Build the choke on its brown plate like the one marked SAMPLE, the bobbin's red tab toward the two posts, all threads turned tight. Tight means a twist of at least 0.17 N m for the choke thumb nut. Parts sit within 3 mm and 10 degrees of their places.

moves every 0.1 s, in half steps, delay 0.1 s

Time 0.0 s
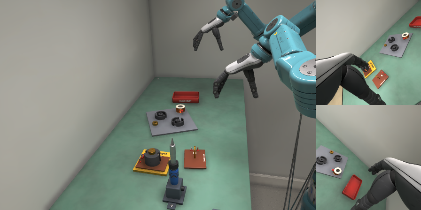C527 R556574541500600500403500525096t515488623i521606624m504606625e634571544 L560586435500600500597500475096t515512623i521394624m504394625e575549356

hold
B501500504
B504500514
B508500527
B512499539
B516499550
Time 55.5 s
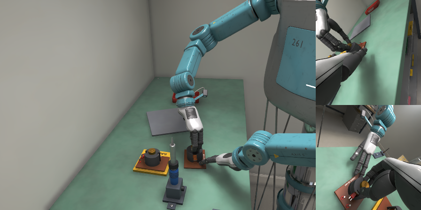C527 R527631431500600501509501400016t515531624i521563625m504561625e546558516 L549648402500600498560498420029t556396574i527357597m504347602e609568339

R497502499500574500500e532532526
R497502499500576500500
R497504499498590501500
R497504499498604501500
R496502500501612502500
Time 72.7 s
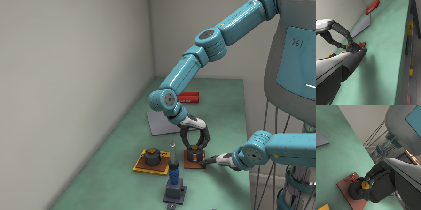C527 R526631432500600500598500518023t515526624i521564624m504564625e545554469 L549648402500600498560498420030t556396574i527357597m504346602e609568339

hold
R499502498500498500500t500502501i500502501m500497500 Lm501518516
Rt500504501i500503501m500495500
R499504498
Rt500506500m501500500
Rt500503499i500498499m500499499
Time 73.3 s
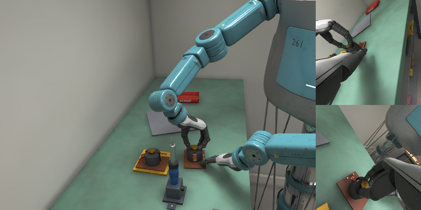C527 R527632431500600500598500519020t515529625i521567625m504561626e546554468 L549648402500600498560498420030t556396574i527357597m505346602e609568339

R498500501500508500500t500509498i500494499m500497499
R500502500500550500500t500510497i500493499m500495499
R500502500500594500500i500495499e473508607
R500502500500616500500t501511497i499494498m500496498 Lm500519516
R500502500500620500500t502512496i499493498m500495498
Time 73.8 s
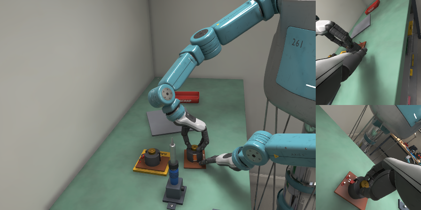C527 R526632431499600500596501473017t515531624i521564625m504561626e543555480 L549648402500600498560498420030t556396574i527357597m505347602e609568339

R500500500497620499500t503514496i499492498e504508635
R500500500497616499500t503516495m501494498 Lm500518516
R500500500497600499500t502518494i500490497
R500502500498584501500
R499502498500574500500
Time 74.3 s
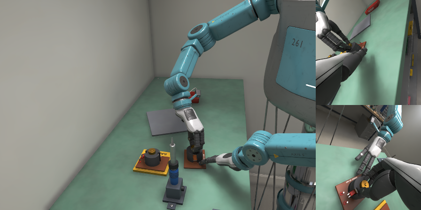C527 R526632431500600501528501404016t515531624i521564625m504561625e543556511 L549648402500600498560498420030t556396574i527357597m504347602e609568339

R501500497499572498500i499490497m500493497e520514537
R503500497497572499500e542550534
R502500495498574501500e564576523
R500500496500584500500e572586507
R498500496500598500500t504518494
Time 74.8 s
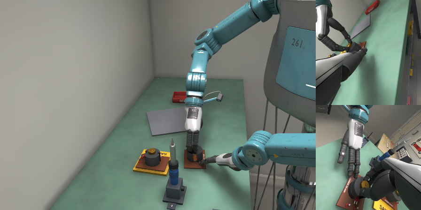C527 R527632431500600501462500407016t514531624i521563625m504561625e552563521 L549648402500600498560498420030t556396574i527357597m504347602e609568339

R497500497500608500500
R497500497500616500500
R497500497501620502500 Lm501518517
R497500497501622502500
R499500498501604502500e536532400
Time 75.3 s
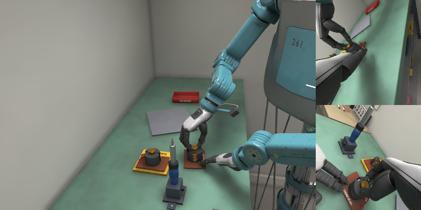C527 R526632431500600500401500484016t515530624i521563625m504560625e569583509 L549648402500600498560498420030t556396574i527357597m504346602e609568339

R499500498503558501500
R499500498502518499500
hold
hold
Rt502511497i499495498m500497498
R497500497502492499500t500502500i500499500m500499500
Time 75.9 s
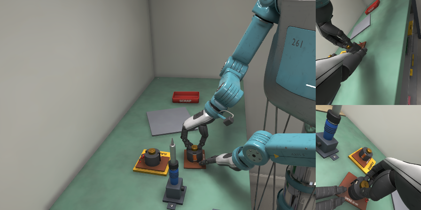C527 R527632431500600500402500521016t515530624i521563625m504560625e574588496 L549648402500600498560498420030t556396574i527357597m504346602e609568339

R497498497500452500500t500499500i500501500m500501500 Lm500519516
R497496499500412500500t500499500i500501500m500501500
R500498500500392500500t500499500i500503500m500502500e457456598 Lm500518515
R500500500501386497500t500498500i500503500m500502500 Lm501518516
R501502502501384497500t499498499i500501500m500502500
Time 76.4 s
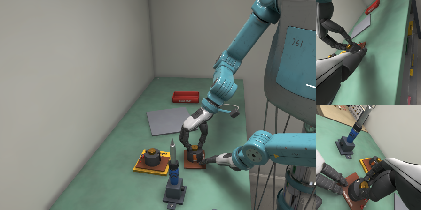C527 R526631431499600500405499468021t515527625i521565625m504562625e568583510 L549648402500600498560498420029t556396574i527357597m504347602e609568339

R501502502499386498500
R499502503499398498500t500500499m500504500
R497502503499410498500t500501500i500501500
R499502503499414498500e444440486
R496500502499418498500
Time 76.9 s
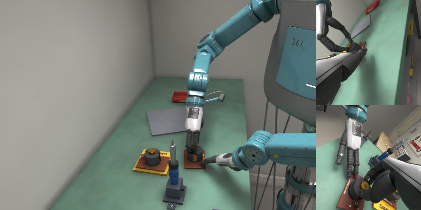C527 R527631431500600501473501404025t515526624i521566625m504566625e553565520 L549648402500600498560498420030t556396574i527357597m504346601e609568339

R494500502499420498500
R497500499499412498500
R499500498500398500500
R499500498500388500500
R499500498499386498500
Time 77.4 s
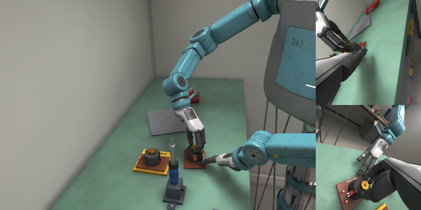C527 R527631431499600500551501414025t515526624i521567625m504567625e545560508 L549648402500600498560498420030t556396574i527357597m504346601e609568339

R498500501500386500500 Lm500519517
R498502501503386501500
R498502501503410501500
R498500501502456499500
hold
